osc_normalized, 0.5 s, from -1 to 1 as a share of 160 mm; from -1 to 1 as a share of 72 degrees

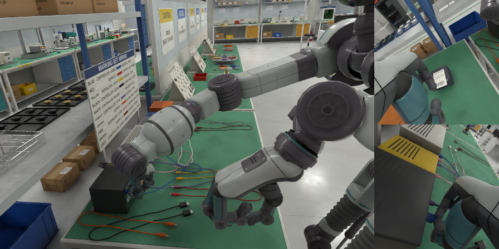R 799 95 43, 7 0 -100, -17 -99 -1, 0, tips 23 47 133, 28 66 135, 9 54 85. L 466 493 309, 1 1 -100, -98 -18 -1, 10, tips 24 -37 133, 26 -80 135, 9 -54 93. Base. Camera 495 863 675, 14 -90 -40, -99 -14 -5

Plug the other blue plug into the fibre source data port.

[0.087, 0.002, 0.004, 0.000, 0.000, 0.000, 1.00, -0.003, 0.011, -0.003, 0.000, 0.000, 0.000, 0.000, 0.000, 0.008, 0.000, 0.000, 0.000, 0.000, 0.000, 0.000, 0.85, 0.000, 0.000, 0.000, 0.000, 0.000, 0.000, 0.000, 0.000, 0.000, 0.000, 0.000, 0.000]
